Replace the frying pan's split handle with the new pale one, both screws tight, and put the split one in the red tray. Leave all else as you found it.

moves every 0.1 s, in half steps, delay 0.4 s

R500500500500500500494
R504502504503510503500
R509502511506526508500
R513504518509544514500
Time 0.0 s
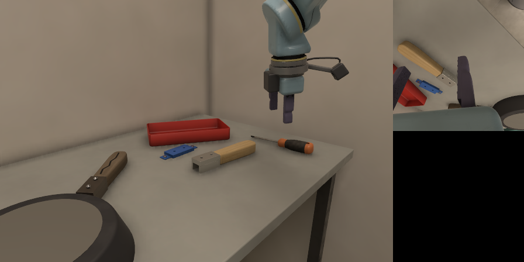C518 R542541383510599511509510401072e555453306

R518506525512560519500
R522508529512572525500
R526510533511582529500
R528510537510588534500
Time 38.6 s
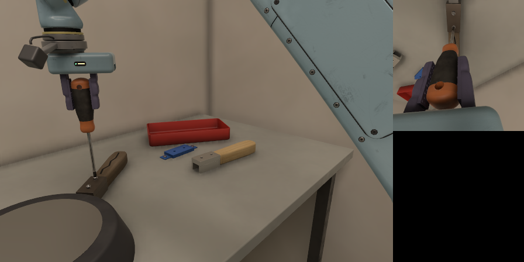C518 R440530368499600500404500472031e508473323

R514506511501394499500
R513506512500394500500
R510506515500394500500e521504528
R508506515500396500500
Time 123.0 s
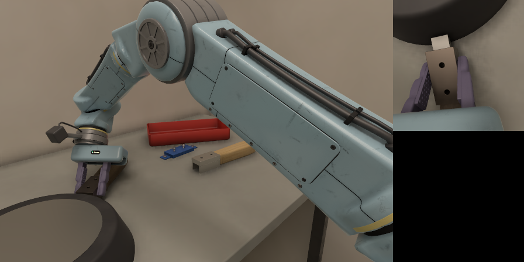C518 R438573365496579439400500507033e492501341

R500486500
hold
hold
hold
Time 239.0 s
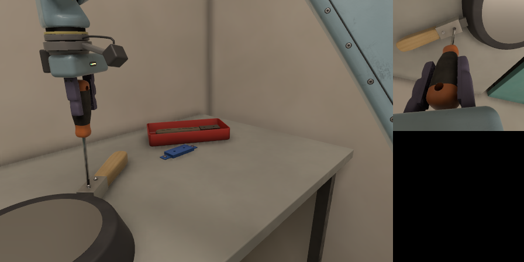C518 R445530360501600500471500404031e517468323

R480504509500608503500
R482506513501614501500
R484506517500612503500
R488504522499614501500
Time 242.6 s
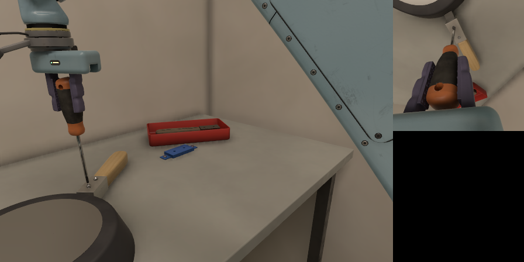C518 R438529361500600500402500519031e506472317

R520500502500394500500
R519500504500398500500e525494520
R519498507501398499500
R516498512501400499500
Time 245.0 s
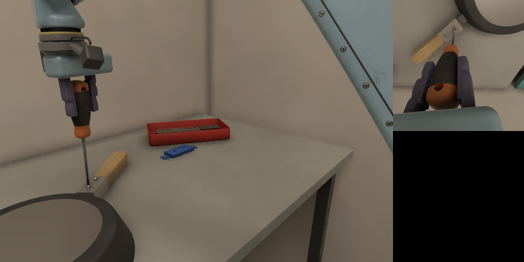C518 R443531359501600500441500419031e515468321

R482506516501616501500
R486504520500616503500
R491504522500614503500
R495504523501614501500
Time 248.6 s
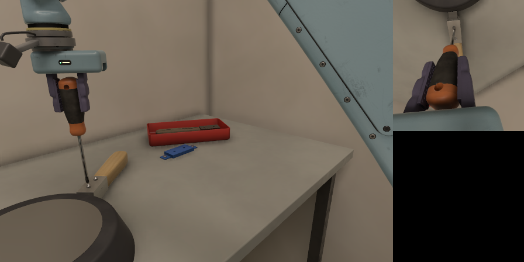C518 R439529360500600500401500484031e509471318

R519498507500398500500
R517500508500400500500
R515500514500400500500
R512500517501398499500
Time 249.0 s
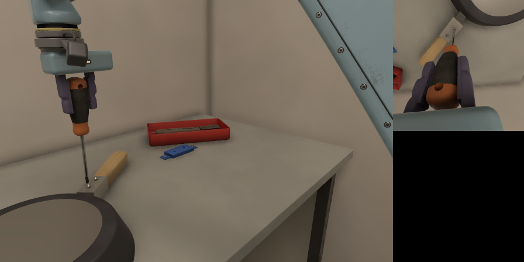C518 R443529359500600500443500418031e514468320

R508500518501400499500
R505500518500404500500
R503500514500432500500
R502502507500466500500
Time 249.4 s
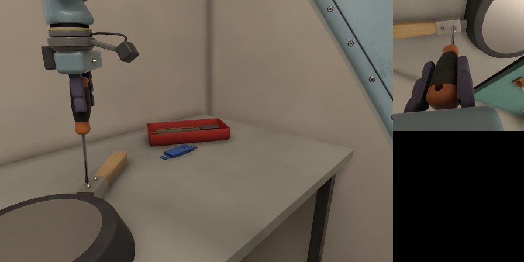C518 R447529362500600500516500401031e519467323

R500508500500488500500
R500514500500502500500
R498512493500538500500
R495506485500578500500
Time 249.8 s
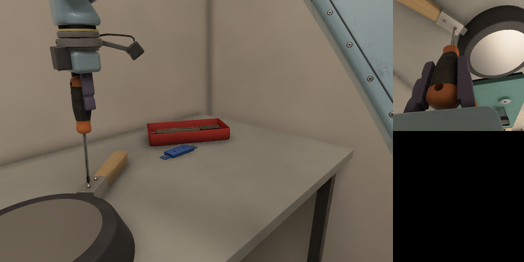C518 R448529365500600500568500426031e521469328

R492506482500598500500
R490506482499602501500
R487506485499604501500
R483506486500606500500e484502488
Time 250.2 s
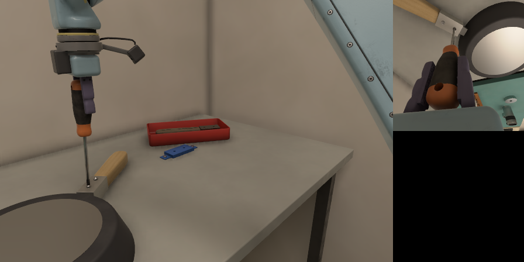C518 R448531364500600500555500416031e520469328

R480506489499608501500e481506488
R480506495500606503500e478506488
R477506498500608503500
R476506502500608503500
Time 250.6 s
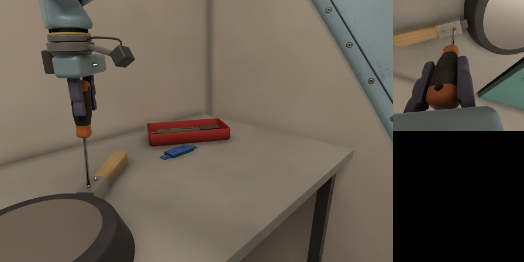C518 R446531360501600500482500402031e518467323

R478506506500608503500
R479506511500610503500
R482506516500614503500
R485506519500614503500
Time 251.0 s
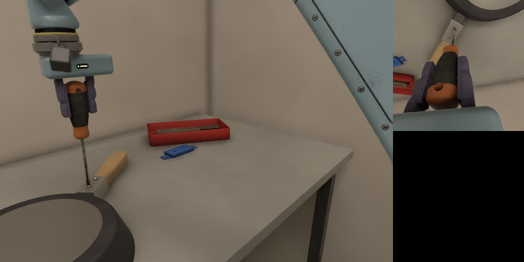C518 R441531359501600500417501444031e513469320

R488506522501614501500
R492506523501616501500
R499504524501616501500
R504504523501614501500
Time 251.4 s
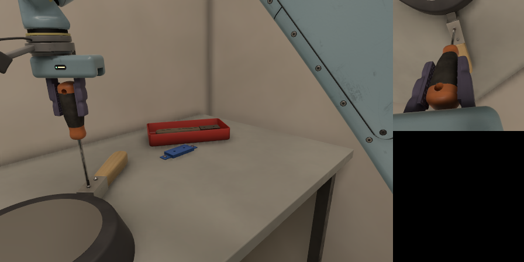C518 R438531361501600500402501522031e507471318

R508506521501614501500
R512506519500614500500
R515506517500614500500
R517506511500614500500
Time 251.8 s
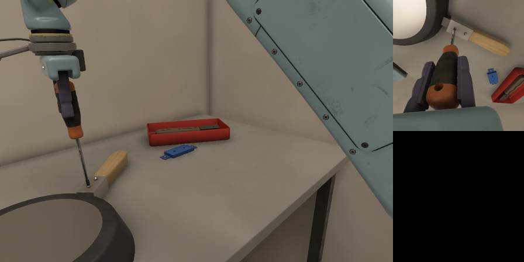C518 R437531366500600500452500588031e502474317

R520506505501612499500
R520506502501608499500
R513506501500566500500
R504506501500526500500
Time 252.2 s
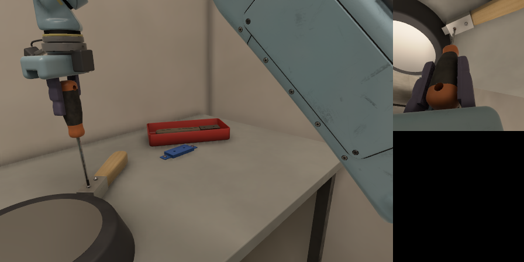C518 R439531370500600499533501594031e500475314

hold
hold
R499496499501496499500
R496488499501484499500
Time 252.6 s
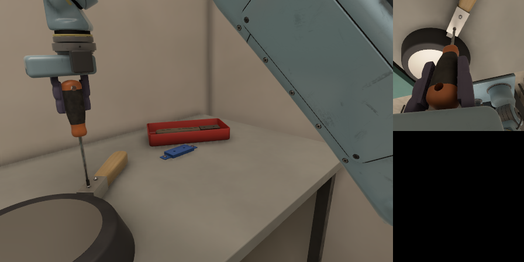C518 R443531370499600500581501559031e499475310

R489488498500448500500
R483494498500412500500
R480500495500392500500
R480500489500384500500
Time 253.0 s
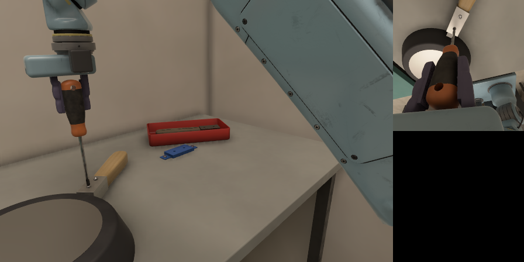C518 R442530370500600500580500560031e498475310

R483498486500386500500
R487500482499386499500
R492500479499386499500
R495500479500384500500e519490512
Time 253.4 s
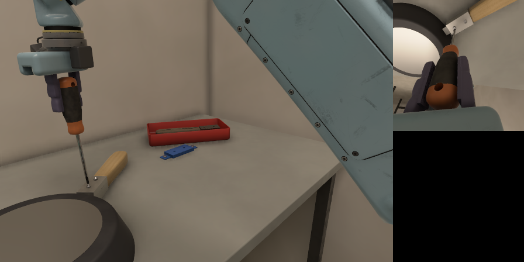C518 R439529369500600500525500597031e499475313

R501500479500384500500e523488511
R505498477500384500500e524488506
R509500478501386499500e526486505
R514500483501388499500
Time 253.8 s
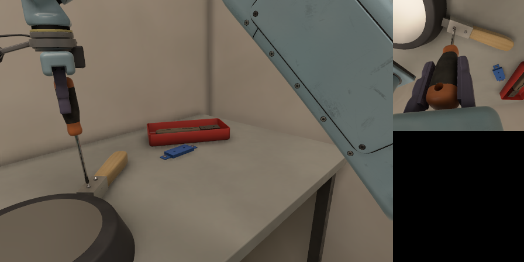C518 R436529365500600500443500582031e502475316

R518500487499390499500
R521500489499390499500
R520498494500390500500
R521498498501394499500
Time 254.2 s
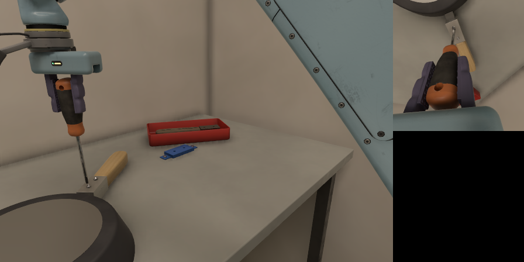C518 R438529361500600500401500511031e507472318

R520500502501396499500
R519500507500398500500
R516500509500400500500
R515500514500402500500
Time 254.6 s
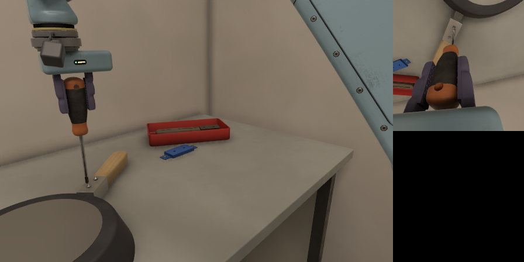C518 R442529359500600500425500434031e513469319

R513500515500400500500
R510500518500400500500
R505500518500402500500
R503500514500424500500
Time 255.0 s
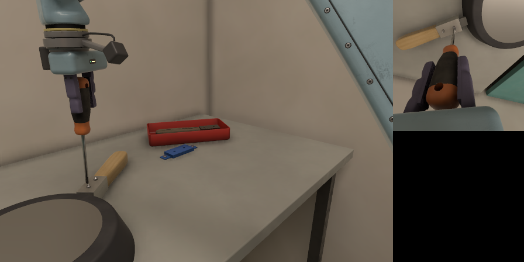C518 R446529361500600500491500400031e517468322

R502502507500458500500
R500506503500482500500
R500512500
R500512494500526500500
